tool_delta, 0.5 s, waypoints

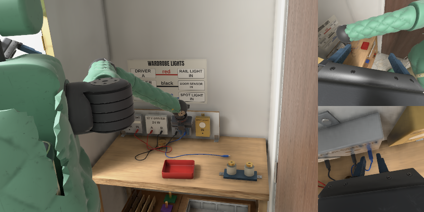R 84 828 1686, 12 90 43, 97 -1 -26, 32. L -461 250 1139, 85 50 16, 0 32 -95, 110. Base. Camera 893, -3 36 93, 100 7 0

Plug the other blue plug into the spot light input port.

R470539440490500522500 L500501499500500500500 B500500500
